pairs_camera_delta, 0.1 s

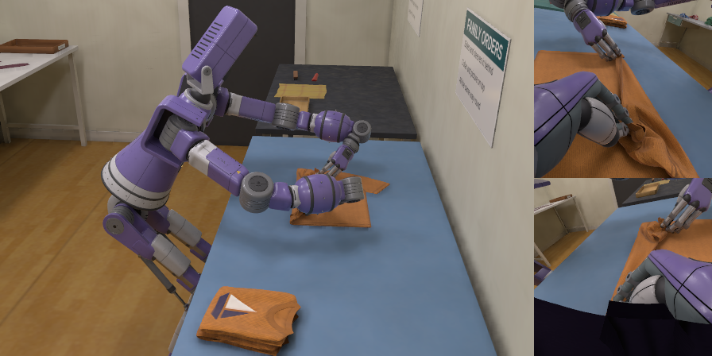R 115 99 1890, -71 60 36, 11 -41 90, 0, tips 17 43 123, 22 56 126, 5 52 124, -13 51 122. L 198 -16 2127, -68 63 37, 11 -42 90, 0, tips 13 -47 121, 22 -54 125, 4 -56 125, -12 -51 122. Base. Camera 1720, 0 -91 -42

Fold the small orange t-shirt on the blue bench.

R: position x=+0 y=+0 z=+0 rotation rx=+0.0 ry=+0.0 rz=-0.1 grip=+2 thumb thumb_x=-2 thumb_y=-7 thumb_z=+2 index index_x=-1 index_y=+1 index_z=+0 middle middle_x=-1 middle_y=+5 middle_z=+1 ring ring_x=+0 ring_y=+7 ring_z=+0 | L: position x=+0 y=+0 z=+0 grip=+2 thumb thumb_x=+2 thumb_y=+10 thumb_z=+2 index index_x=-1 index_y=-3 index_z=+0 middle middle_x=+0 middle_y=-1 middle_z=+0 ring ring_x=+0 ring_y=-6 ring_z=+0
